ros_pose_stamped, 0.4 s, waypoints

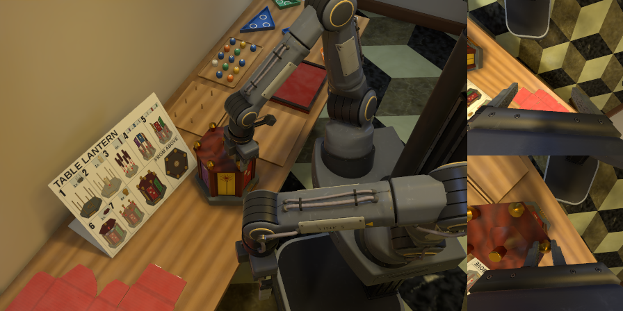R 392 -144 1005, 0 0 -100, -33 94 0, 23. L 435 222 1124, 0 0 -100, 0 100 0, 110. Base. Camera 556 574 1987, -12 -60 -79, -98 20 0
right_pose: {position: {x: 0.3923, y: -0.1442, z: 1.0050}, orientation: {x: 0.168, y: -0.986, z: 0.000, w: 0.001}}
right_gripper: {position: 0.0227}
left_pose: {position: {x: 0.4349, y: 0.2220, z: 1.1238}, orientation: {x: 0.000, y: -1.000, z: 0.000, w: 0.001}}
left_gripper: {position: 0.1100}
base: {forward: 0.0000, left: 0.0000, turn_left: 0.000}

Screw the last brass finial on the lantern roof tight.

right_pose: {position: {x: 0.3932, y: -0.1438, z: 1.0043}, orientation: {x: -0.312, y: -0.950, z: 0.000, w: 0.002}}
right_gripper: {position: 0.0000}
left_pose: {position: {x: 0.4349, y: 0.2224, z: 1.1236}, orientation: {x: 0.000, y: -1.000, z: 0.000, w: 0.001}}
